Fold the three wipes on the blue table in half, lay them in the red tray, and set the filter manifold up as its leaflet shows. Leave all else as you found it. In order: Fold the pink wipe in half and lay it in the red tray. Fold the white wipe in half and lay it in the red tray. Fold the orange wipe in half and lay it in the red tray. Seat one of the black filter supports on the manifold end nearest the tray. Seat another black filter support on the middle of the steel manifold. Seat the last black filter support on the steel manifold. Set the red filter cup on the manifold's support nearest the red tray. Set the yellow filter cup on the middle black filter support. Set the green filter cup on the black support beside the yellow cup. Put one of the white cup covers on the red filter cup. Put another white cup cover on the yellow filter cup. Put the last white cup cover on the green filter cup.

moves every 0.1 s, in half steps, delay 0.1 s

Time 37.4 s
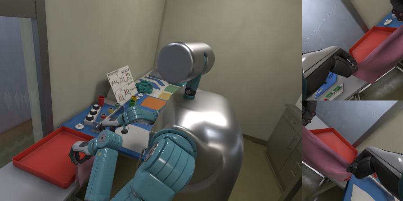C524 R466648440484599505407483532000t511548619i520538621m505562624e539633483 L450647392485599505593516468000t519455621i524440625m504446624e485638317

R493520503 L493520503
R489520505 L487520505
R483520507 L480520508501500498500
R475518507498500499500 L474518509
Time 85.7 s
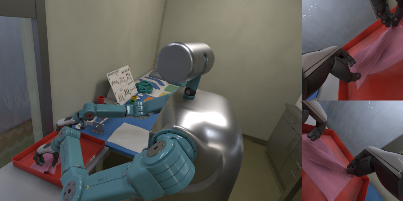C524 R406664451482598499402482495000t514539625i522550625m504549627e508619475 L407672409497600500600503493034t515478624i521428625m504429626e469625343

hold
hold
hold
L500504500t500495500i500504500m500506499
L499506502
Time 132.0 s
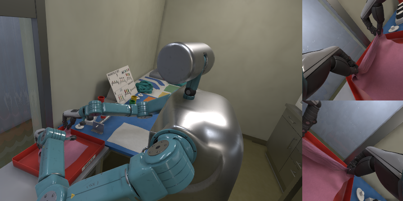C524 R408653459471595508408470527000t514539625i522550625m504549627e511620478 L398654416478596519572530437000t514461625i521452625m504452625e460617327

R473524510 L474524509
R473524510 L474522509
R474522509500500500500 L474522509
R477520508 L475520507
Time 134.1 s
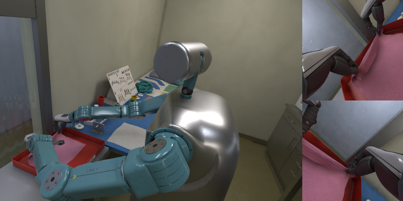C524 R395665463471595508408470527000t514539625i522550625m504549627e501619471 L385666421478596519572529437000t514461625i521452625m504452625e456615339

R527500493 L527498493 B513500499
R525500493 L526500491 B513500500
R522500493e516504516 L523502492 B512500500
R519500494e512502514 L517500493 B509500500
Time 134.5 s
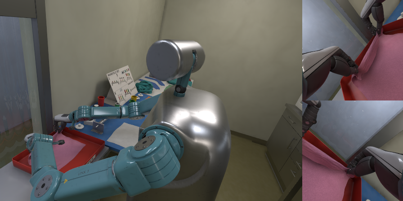C524 R394665464471595508408470527000t514539625i522550625m504549627e500621476 L385666421478596519572529437000t514461625i521452625m504452625e452618336

R514500498e509504509 L513500495 B506500500
B503500500
R503500500 L503500500
hold
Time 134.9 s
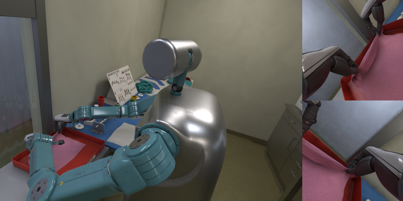C524 R395665464471595508408470527000t514539625i522550625m504549627e500622478 L385666421478596519572529437000t514461625i521452625m504452625e451619335

hold
hold
hold
R501500498 L500500500498500499500
R503500500500500497500
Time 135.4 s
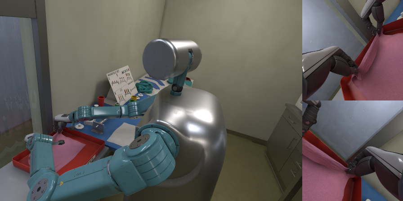C524 R395665464471595508408470527000t514539625i522550625m504549627e500622478 L385666421478596518572529437000t514461625i521452625m504452625e451618335

R504500498499500494500 L503498500498500496500
R504500498499500494500 L503498500496500495500
R504498498499500494500 L503498500496500495500
R504498498499500494500 L503500500496500495500
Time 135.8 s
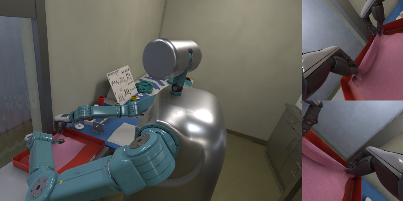C524 R396665463475597507407474527000t514539625i522550625m504549627e500621478 L386666421481597516573525436000t514461625i521452625m504452625e450617336

R506498499497500493500 L504500498496500495500
R507500497497500493500 L504500498495500497500
R506500499497500493500 L503498500495500497500
R507500497497500493500 L503498500495500494500
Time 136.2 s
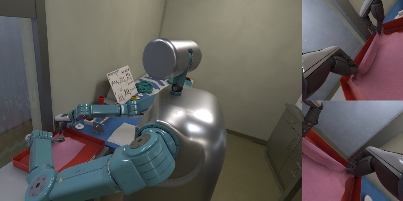C524 R397665463480598506406479527000t514539625i522550625m504549627e499620478 L387666421484598513574521436000t514461625i521452625m504452625e450616336

R507500497499500492500 L503498500496500492500
R507500497499498492500 L506498499495500494500
R507500497497498490500 L506500499493500493500
R507500497497500490500 L504500501493500493500
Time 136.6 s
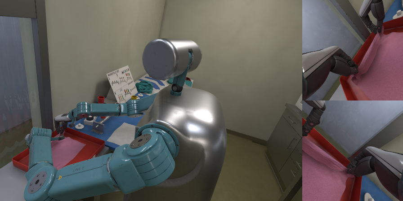C524 R399665462486599504405486527000t514539625i522550625m504549627e498619478 L388665420490599509575513435000t514461625i521452625m504451625e449615338

R507500497497500490500 L503498500493500493500
R507500497497500490500 L504498498493500493500
R508498496497500490500 L504500498493500493500
R508500496497500490500 L506500499493500493500
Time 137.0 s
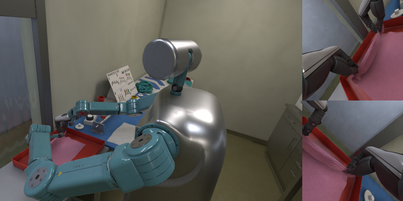C524 R401665462492600502404492527000t514539625i522550625m504549627e497618478 L389665420494600504575507435000t514461625i521452625m504451625e448613340

R508500496497500490500 L506500499493500493500
R507500497498500489500 L506500499494500491500
R507498497498500489500 L506500499494500491500
R507500497497500490500 L504500498493500493500
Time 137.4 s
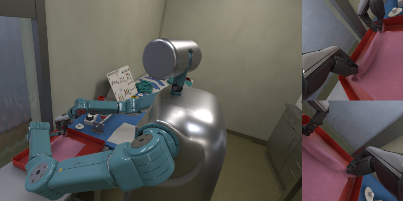C524 R403665461500600500404500527000t514539625i522550625m504549627e496617478 L390665419501600500575500434000t514461625i521452625m504451625e447611342

R510500497497500490500 L503498500493498493500
R510500497497500490500 L504500501493498493500
R507500497497500490500 L506500499493500493500
R507502497498500489500 L504500498493500493500
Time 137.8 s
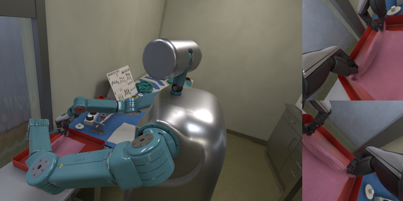C524 R405665460507600498404507527000t514539625i522550625m504549627e495616477 L391665419506600495576492435000t514461625i521452625m504451625e446609345

R507500497498500489500 L504500498493498493500
R507500497497500490500 L506500499493498493500
R507500497497500490500 L506500499493500493500
R508502499497500490500 L504500501494500491500
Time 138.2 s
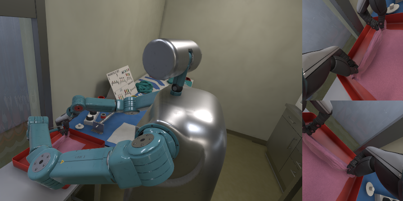C524 R407665459515599496405516527000t514539625i522550625m504550627e493615476 L393665419512599490575484436000t514461625i521452625m504451625e446608348

R507502497497500490500 L503502500494498491500
R507500497497500490500 L504500498495498494500
R507500497499500492500 L504500498495500494500
R507500497499500492500 L506502499495500494500
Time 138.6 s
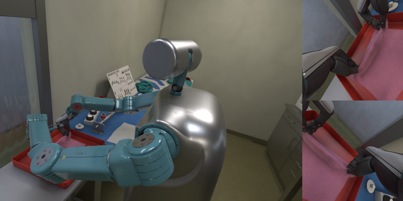C524 R408665459521598494406521527000t514539625i522550625m504550627e491613475 L394665418517598487575478437000t514460625i521452625m504451625e446606351

R507502497499500492500 L504502501495498494500
R506502499497500493500 L503500500495498494500
R506502499497500493500 L501500498495500494500
R506500499497500493500 L503500500493500495500
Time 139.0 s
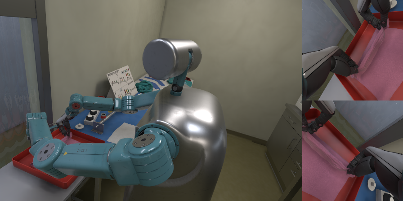C524 R410666458526596493407527526000t514539625i522550625m504550627e490613474 L394665418522596483574473439000t514460625i521452625m504451625e446604355

R504500498497500493500 L503502500495500497500
R503500500497500493500 L503502500496500495500
R504500498499500494500 L503500500496500495500
R504502498499500494500 L503500500
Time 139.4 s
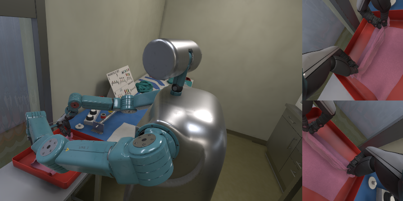C524 R411665458530595491409532526000t514539625i522550625m504550627e489611473 L395666418525595480573468440000t514460625i521452625m504451625e447602358

L503500500497498498500
R503500500500500497500 L501502498497498498500
R502500501500500497500
hold
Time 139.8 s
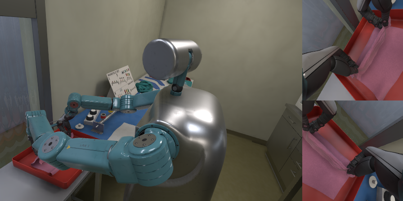C524 R411666458533594491410534526000t514539625i522550625m504550627e489611473 L396666418526594479573466441000t514460625i521452625m504451625e447602359

R500500500
hold
hold
R503500500 L504500498500500497500
R507500497500500497500 L507500497498500496500
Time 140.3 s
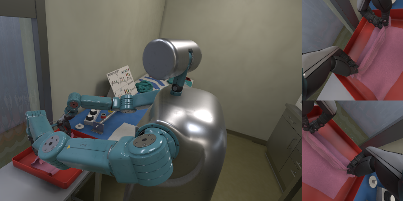C524 R411666458533594491410534526000t514539625i522550625m504550627e489611473 L396666417527594479573466441000t514460625i521452625m504451625e447602359

R510502497499500494500 L510500497
R512502497499500494500 L511500498495500497500
R513502495497500493500 L513502495496500495500
R515502496497500493500 L515502496496500495500
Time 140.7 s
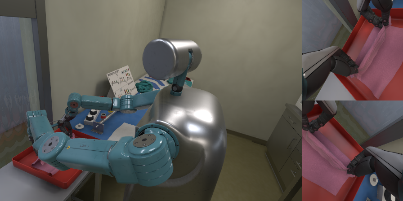C524 R414666457536593490411538526000t514539625i522550625m504550627e489611473 L398666417529593476572462442000t514460625i521452625m504451625e447602359

R515502496497500493500 L515504493495500494500
R516502494497500493500 L515504496495500494500
R516504494497500493500 L515504496495500494500
R515506493499500494500 L515504496496500495500
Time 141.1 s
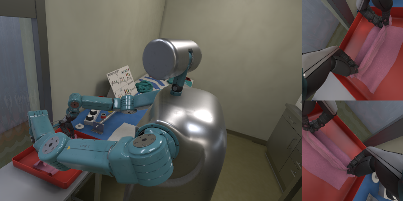C524 R418667456541590488413543525000t514539625i522551625m504550627e490612473 L402667416533590473571457443000t514460625i521452625m504451625e447603359

R513506495499500494500 L513506495496502495500
R513508495499498494500 L513508495
R512510497 L513510495497500498500
R512510497500500497500 L513512495
